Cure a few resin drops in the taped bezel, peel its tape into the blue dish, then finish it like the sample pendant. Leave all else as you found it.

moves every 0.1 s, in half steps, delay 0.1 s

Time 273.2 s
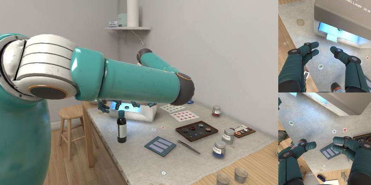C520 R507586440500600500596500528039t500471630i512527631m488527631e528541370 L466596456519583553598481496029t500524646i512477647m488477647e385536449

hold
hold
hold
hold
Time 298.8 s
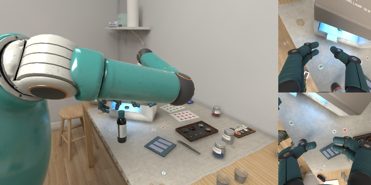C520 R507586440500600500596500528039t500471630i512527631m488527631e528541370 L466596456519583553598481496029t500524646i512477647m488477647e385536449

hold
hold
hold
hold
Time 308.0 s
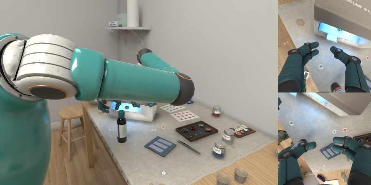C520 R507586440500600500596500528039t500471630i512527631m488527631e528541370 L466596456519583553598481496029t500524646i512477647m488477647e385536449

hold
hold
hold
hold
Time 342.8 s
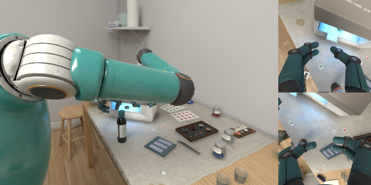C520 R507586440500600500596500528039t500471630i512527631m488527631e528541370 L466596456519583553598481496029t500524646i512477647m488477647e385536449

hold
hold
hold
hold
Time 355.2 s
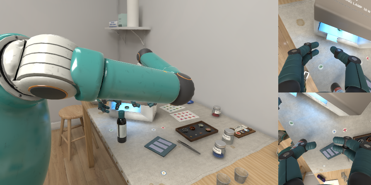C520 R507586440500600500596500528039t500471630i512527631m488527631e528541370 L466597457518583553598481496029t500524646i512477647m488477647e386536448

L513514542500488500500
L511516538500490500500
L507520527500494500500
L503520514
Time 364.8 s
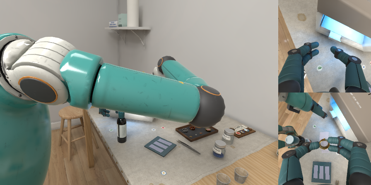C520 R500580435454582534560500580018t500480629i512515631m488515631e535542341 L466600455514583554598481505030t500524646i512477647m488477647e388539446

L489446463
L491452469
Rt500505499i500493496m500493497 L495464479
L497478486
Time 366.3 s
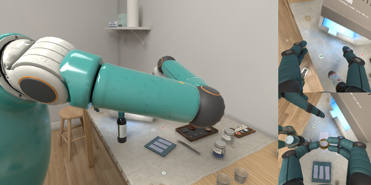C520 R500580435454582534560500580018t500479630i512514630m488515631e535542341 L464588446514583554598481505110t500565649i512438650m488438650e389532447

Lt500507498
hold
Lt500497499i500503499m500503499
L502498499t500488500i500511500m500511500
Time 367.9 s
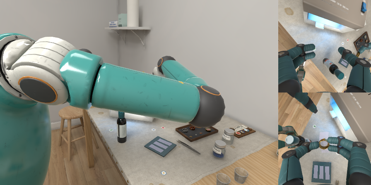C520 R500580435454582534560500580018t500479630i512514630m488515631e535542341 L468578444540587529592464484056t500544643i512471631m488471631e376531454

L509480497487518488500t500488488i500506499m500506499
L510480499485518488500t500490492i500506500m500506500
L511482500485518488500t500492496
L509486501487518488500t500494499
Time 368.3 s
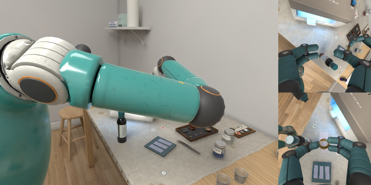C520 R500580435454582534560500580018t500479630i512514630m488515631e535542341 L471574443550585515586454477034t500530630i512479631m488479631e371532455

L510486503487518488500t500495500i500501500m500501500
L512486504485518488500t500496499
L512488504486518490500t500496499i500502499m500502499
L513488506488518489500t500497500i500500499m500500499
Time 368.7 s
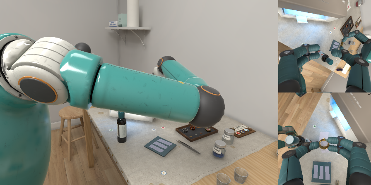C520 R500580435454582534560500580018t500479630i512514630m488515631e535542341 L473571443558581499578444471026t500524629i512480631m488480631e367534456

L512490509487518488500t500498499i500502499m500502499
L512492509485518488500t500498500i500499500m500499500
L513492508485518488500
L513492508487520488500
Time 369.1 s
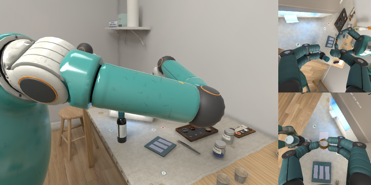C520 R500580435454582534560500580018t500479630i512514630m488515631e535542341 L477568445564574481567434467023t500521629i512481630m488481630e365538456

L514494510487520488500
L514492510487518488500
L513492508488518489500
L515496507488518489500
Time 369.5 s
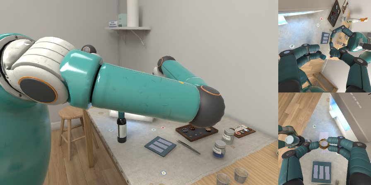C520 R500580435454582534560500580018t500479630i512514630m488515631e535542341 L479566446566567467557426465023t500521629i512481630m488481630e367541454

L518498504488516489500
L527508497488514491500
L532514489491512493500
L532520482
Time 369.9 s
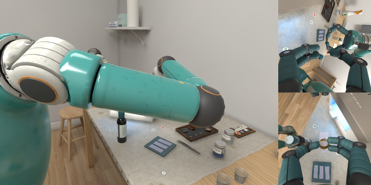C520 R500580435454582534560500580018t500479630i512514630m488515631e535542341 L484567446566559453548419466023t500521629i512481630m488481630e373544451

L529524481499502498500
L527524480
L523520481
L517514488
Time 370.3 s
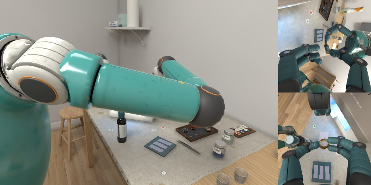C520 R500580435454582534560500580018t500479630i512514630m488515631e535542341 L490572442566557451546418466023t500521629i512481630m488481630e380546448

L511510494
hold
hold
L500500500
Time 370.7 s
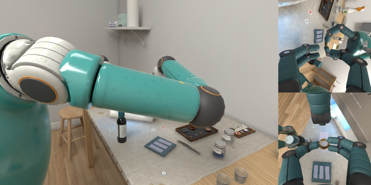C520 R500580435454582534560500580018t500479630i512514630m488515631e535542341 L492573440566557451546418466023t500521629i512481630m488481630e382547446

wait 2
Rt500508496i500493496m500493496 L506506494
Rm500492496 L513512489
Rt500510495i500491495m500491495 L518518485
Rt500509496m500491496 L521518486
L517516488
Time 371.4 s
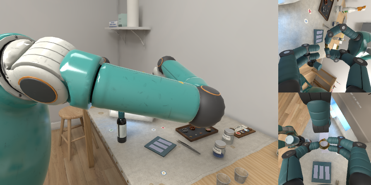C520 R500580435454582534560500580018t500480629i512514630m488515631e535542341 L494576438566557451546418466023t500521629i512481630m488481630e384547445

L512510492
L507506495
hold
L500500500
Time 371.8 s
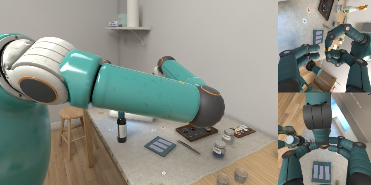C520 R500580435454582534560500580018t500480629i512514630m488515631e535542341 L497578436566557451546418466023t500521629i512481630m488481630e387548443

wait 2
Lt500496500i500504500m500504500
Lt500495500
Li500505500m500505500
Lt500497500i500505500m500505500
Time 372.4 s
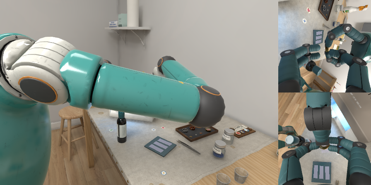C520 R500580435454582534560500580018t500480629i512514630m488515631e535542341 L497578436566557451546418466018t500518629i512483630m488483630e387548443

Lt500497500i500505500m500505500
Li500505500m500505500
Lt500497500i500505500m500505500
Lt500497500i500505500m500505500
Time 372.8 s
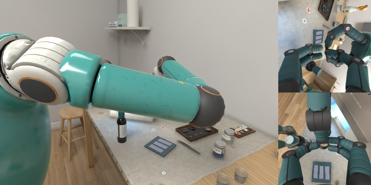C520 R500580435454582534560500580018t500480629i512514630m488515631e535542341 L497578436566557451546418466008t500514629i512488630m488488630e387548443

Rt500508498m500490495 Lt500496500i500505500m500505500
Lt500496500i500505500m500505500
Lt500496500
Lt500501500i500501500m500500501
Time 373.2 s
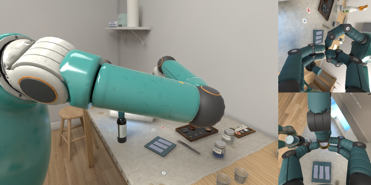C520 R500580435454582534560500580018t500480630i512514630m488515631e535542341 L497578436566557451546418466000t500510629i512494631m488494630e387548443

Lt500495496i500504497m500504497
Lt500489492i500509494m500508494
Lt500485488i500513491m500512491
Lt500487490i500512492m500511493
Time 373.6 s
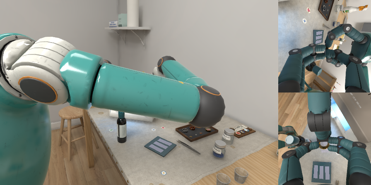C520 R500580435454582534560500580018t500479630i512514630m488515631e535542341 L497578436566557451546418466000t500509628i512495630m488496630e387548443

Rt500510496m500491495 Lt500486490i500513492m500512493
hold
hold
hold
hold
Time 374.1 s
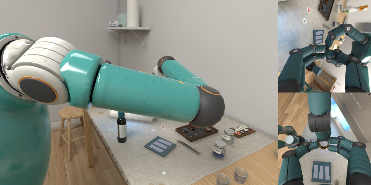C520 R500580435454582534560500580018t500479630i512514630m488515631e535542341 L497578436566557451546418466000t500508628i512496630m488496630e387548443

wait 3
L498500501497500497500
L498502501495500493500
L499506503492500490500
L499506503489500487500
L496508501488500485500
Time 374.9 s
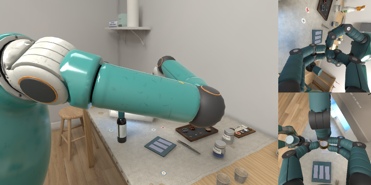C520 R500580435454582534560500580018t500479630i512514630m488515631e535542341 L497579436568553449543415469000t500508628i512496630m488496630e386550443

L496508501490500484500
L497508503491500486500
L495508504492500488500
L489510506494500494500
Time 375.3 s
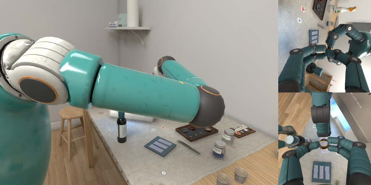C520 R500580435454582534560500580018t500479630i512514630m488515631e535542341 L496580437573541446533409475000t500508628i512496630m488496630e384556440

L483512512497500497500
L473506520
L466496525
L470490523
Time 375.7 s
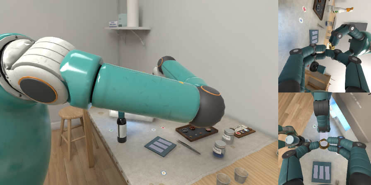C520 R500580435454582534560500580018t500480630i512514630m488515631e535542341 L493582439575537445530407478000t500508628i512496630m488496630e381559440

L478492516
L488496508
hold
hold
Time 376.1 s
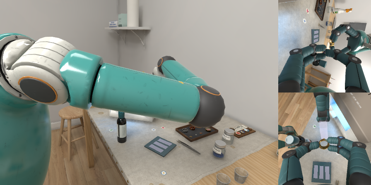C520 R500580435454582534560500580018t500480630i512514630m488515631e535542341 L488580443575537445530407478000t500508628i512496630m488496630e377559443

L500500500
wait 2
L493498505501498502500
R500498500 L482494510502494506500
R500494500501500496500 L466490518506488511500
R498492501500502494500 L452484525509484514500
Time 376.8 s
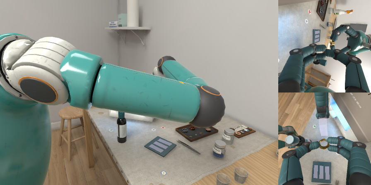C520 R500580435454582534560500580018t500480630i512514630m488515631e535542341 L485579445575540447533408478000t500508628i512496630m488496630e375559444

R498492501500504494500 L432478535511478519500
R498490501500504494500 L420474543511474524500
R499486503501504491500 L414472545513472525500e410458534
R499484503500504487500 L415470547513470525500
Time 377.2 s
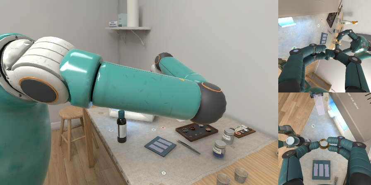C520 R500577435459584535562497579018t500480630i512514630m488515631e536540341 L470575453575555465550417478000t500508628i512496630m488496630e358554451

R499482503499506485500 L412472544513470525500
R498480501501506485500 L409474543513472525500t500486490i500513490
R498480501500506483500 L408478539511472526500
R498478501500506483500 L406480535511472526500
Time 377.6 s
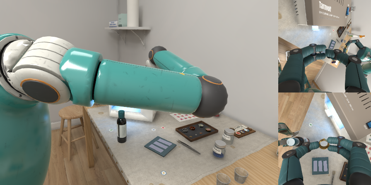C520 R500574435470588537564490576018t500480630i512514630m488515631e537537342 L451569463569571487569430483000t500508628i512496630m488496630e340543456

R496478501500508483500 L404482529511474524500
R497482499500508481500 L403484526512476523500
R497486497500508481500 L402486522512476523500
R497488497500508481500 L400490518510476522500
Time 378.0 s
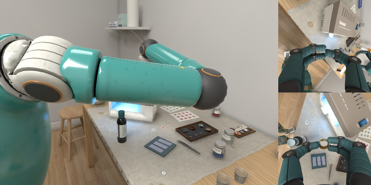C520 R499569435485591539566480572018t500480630i512514630m488515631e537533345 L430566470557582507582444492000t500508628i512496630m488496630e326532456

R496490495500508481500 L399492514509478520500
R496492495500508481500 L398494512509480520500
R496496495500506483500 L398494511509480520500
R496498495501506485500 L398494511509478520500
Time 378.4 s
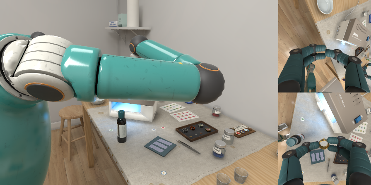C520 R499568434500592539567471568018t500480630i512514630m488515631e537531348 L408564473542588521590457503000t500508628i512496630m488496630e312524452

R495498493500506487500 L398494511509478518500
R498498494500506487500 L400496510509480518500
R499498496500504489500 L399494508509480520500
R499498496501504491500 L401494509509480520500
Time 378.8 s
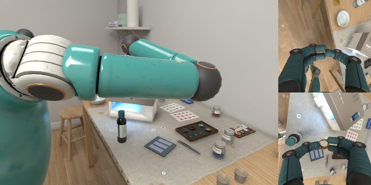C520 R499567433511591539567464565018t500480630i512514630m488515631e536530351 L385563476525591533594469515000t500508628i512496630m488496630e299516444

R499498496499504492500 L412496508508482516500
L424498508507484514500
R500500500499500496500 L447498506506488511500
R500500500 L470498504505492507500
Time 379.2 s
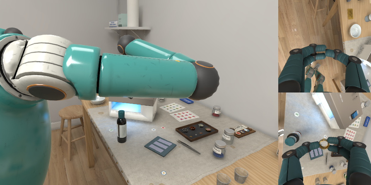C520 R499567433516591539566461564018t500480630i512514630m488515631e536530353 L367562477510591541594479525000t500508628i512496630m488496630e289509435

L485500501
hold
L500500500
hold
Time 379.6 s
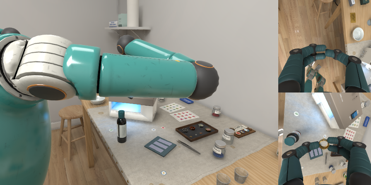C520 R499567432516591539566461564018t500480630i512514630m488515631e536530354 L364562478507590542594480527000t500508628i512496630m488496630e288508433

hold
R500500500502502499500
B500500498
R499502498500500500500 B502502493
B504504486
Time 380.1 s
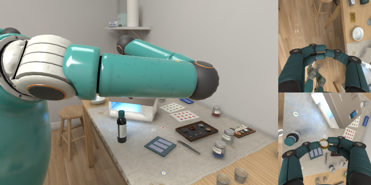C520 R499567432517590539567460563018t500480630i512514630m488515631e536530353 L365562478507590542594480527000t500508628i512496630m488496630e288508433

R499500503 B507506478
B509508471
B511510464
B513511457
